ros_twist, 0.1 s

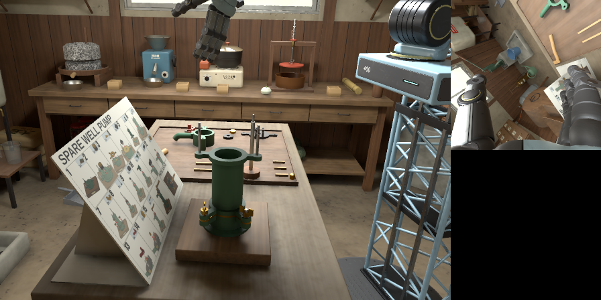R 711 -135 1306, 56 -35 -75, -34 73 -59, 152, tips 0 -93 176, 30 91 178, 0 90 178, -30 90 178. Base. Camera 859 985 1392, -21 -90 -37, -98 21 2

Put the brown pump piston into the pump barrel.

twist: {linear: {x: -0.101, y: -0.031, z: -0.023}, angular: {x: 0.04, y: 0.24, z: -0.41}}
gripper: {position: 0.152}
thumb: {thumb_x: 0.000, thumb_y: 0.000, thumb_z: 0.000}
index: {index_x: 0.000, index_y: 0.000, index_z: 0.000}
middle: {middle_x: 0.000, middle_y: 0.000, middle_z: 0.000}
ring: {ring_x: 0.000, ring_y: 0.000, ring_z: 0.000}
cmd_vel: {linear: {x: 0.000, y: 0.000}, angular: {z: 0.00}}
